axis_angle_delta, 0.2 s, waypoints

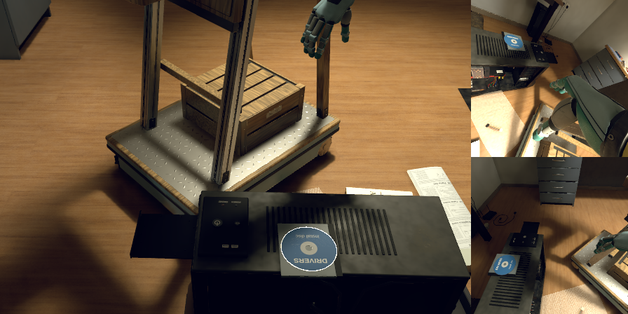R 95 504 757, 0 0 -100, 100 0 0, 96, tips 15 -12 123, 21 106 124, 4 106 125, -13 107 122, -28 104 102. Camera 1060 1170 1367, -52 -55 -65, -73 69 1

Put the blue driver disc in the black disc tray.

position: 4.3 3.4 -1.2; rotation: 0.04 -0.05 1.00 7.1
